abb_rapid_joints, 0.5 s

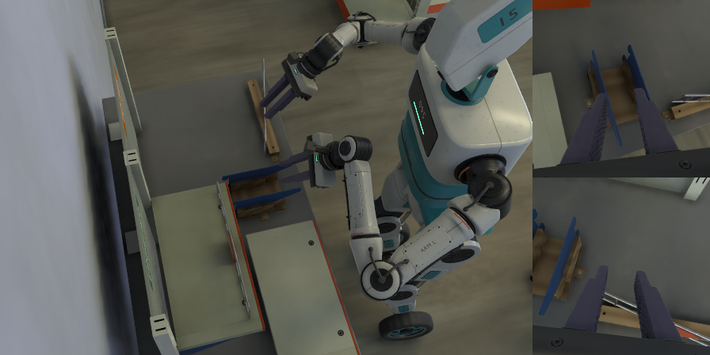R joints 33 48 -28 132 -137 91 39, 496 -215 999, 63 15 -76, 21 -98 -1, 34. L joints 71 30 -68 126 -131 89 90, 471 20 1025, 55 -30 -78, -3 -94 34, 34. Torso joints 391. Base. Camera 637 831 2341, -7 -52 -85, -99 10 2
T_ROB_R: MoveAbsJ [32.9,47.8,-27.5,132.3,-137.4,90.6,38.8], vmax, fine, tool0;
T_ROB_R: g_MoveTo 33.9;
T_ROB_L: MoveAbsJ [70.7,30.3,-68.2,125.7,-130.8,88.8,89.7], vmax, fine, tool0;
T_ROB_L: g_MoveTo 33.8;
Set_torso [391.2];
Set_base [0.0,0.0,0.0];

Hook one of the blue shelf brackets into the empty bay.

T_ROB_R: MoveAbsJ [32.9,47.8,-27.5,132.3,-137.3,90.6,38.8], vmax, fine, tool0;
T_ROB_L: MoveAbsJ [77.3,12.1,-90.5,113.4,-136.6,100.2,105.6], vmax, fine, tool0;
Set_base [-0.2,0.0,0.0];
